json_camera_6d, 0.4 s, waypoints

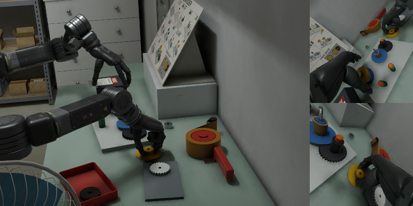R -20 140 1326, 4 92 40, 83 -25 49, 28, tips 15 26 124, 24 69 125, 6 68 126, -10 43 56, -22 42 51. L -156 -69 1519, 4 92 40, -98 -5 19, 96, tips 15 12 123, 21 -106 124, 4 -106 125, -12 -107 122, -28 -105 102. Base. Camera 1537, -4 -92 -40
{"right": {"position": [-0.020, 0.140, 1.326], "rotation": [-0.554, -0.308, 0.773, 0.831, -0.254, 0.495], "gripper": 0.028, "thumb": [0.015, 0.026, 0.124], "index": [0.024, 0.069, 0.125], "middle": [0.006, 0.068, 0.126], "ring": [-0.010, 0.043, 0.056], "little": [-0.022, 0.042, 0.051]}, "left": {"position": [-0.156, -0.069, 1.519], "rotation": [-0.193, 0.399, -0.897, -0.981, -0.045, 0.190], "gripper": 0.096, "thumb": [0.015, 0.012, 0.123], "index": [0.021, -0.106, 0.124], "middle": [0.004, -0.106, 0.125], "ring": [-0.012, -0.107, 0.122], "little": [-0.028, -0.105, 0.102]}, "base": [0.000, 0.000, 0.000]}

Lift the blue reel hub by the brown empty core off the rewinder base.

{"right": {"position": [-0.022, 0.104, 1.312], "rotation": [-0.566, -0.297, 0.769, 0.823, -0.258, 0.506], "gripper": 0.053, "thumb": [0.015, 0.014, 0.124], "index": [0.024, 0.079, 0.125], "middle": [0.006, 0.078, 0.126], "ring": [-0.010, 0.041, 0.062], "little": [-0.021, 0.040, 0.055]}, "left": {"position": [-0.106, -0.034, 1.449], "rotation": [-0.104, 0.397, -0.912, -0.994, -0.003, 0.112], "gripper": 0.096, "thumb": [0.015, 0.011, 0.123], "index": [0.021, -0.106, 0.125], "middle": [0.004, -0.106, 0.125], "ring": [-0.012, -0.107, 0.122], "little": [-0.028, -0.105, 0.103]}, "base": [0.000, 0.000, 0.000]}
